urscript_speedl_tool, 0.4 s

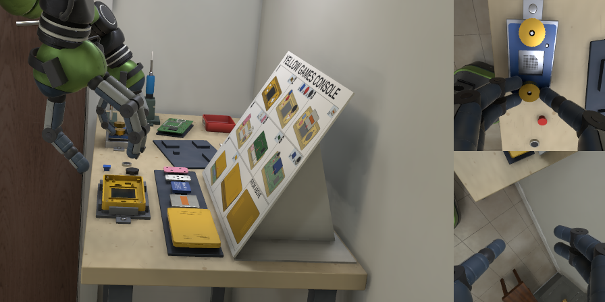R -126 254 889, 45 89 1, 87 -44 -22, 59, tips 0 -38 145, 12 38 147, -12 38 147. L -201 400 1603, -2 100 -1, 100 2 9, 20, tips 0 20 144, 12 -17 145, -12 -16 146. Base. Camera 443, 2 26 97, 100 -9 0

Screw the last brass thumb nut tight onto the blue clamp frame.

speedl(in_tool([-0.001, 0.000, 0.000, 0.00, 0.00, 0.00]), a=5) # right
rq_move(135) # right
set_thumb([0.000, 0.000, 0.000]) # right
set_index([0.000, 0.000, 0.000]) # right
set_middle([0.000, 0.000, 0.000]) # right
speedl(in_tool([0.001, -0.001, -0.001, 0.01, -0.01, -0.98]), a=5) # left
rq_move(236) # left
set_thumb([0.000, -0.029, -0.007]) # left
set_index([0.000, 0.014, -0.005]) # left
set_middle([0.000, 0.014, -0.005]) # left
set_base([0.000, 0.000, 0.000])
